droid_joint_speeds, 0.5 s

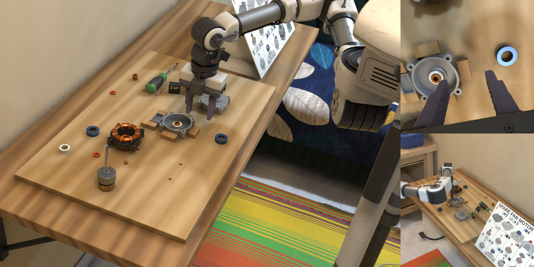R joints 57 103 -90 127 -80 82 -35, 620 47 92, 0 0 -100, -97 -26 0, 48. Torso joints 617. Base. Camera -33 1008 898, 44 -66 -60, -79 -61 9

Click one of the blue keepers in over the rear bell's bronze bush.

[0.23, -0.04, -0.05, 0.37, -0.12, -0.06, 0.13, 0.56, 0.002, 0.000, 0.000, 0.000]
